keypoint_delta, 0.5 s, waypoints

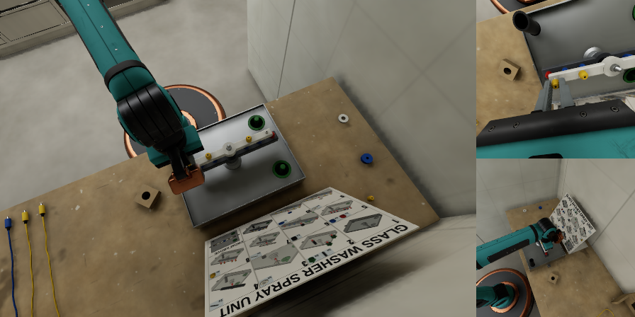R -162 540 200, 0 100 0, 92 0 40, 15. Camera 712, -5 93 36, 100 6 0

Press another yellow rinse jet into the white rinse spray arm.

R500527500514500507487499495
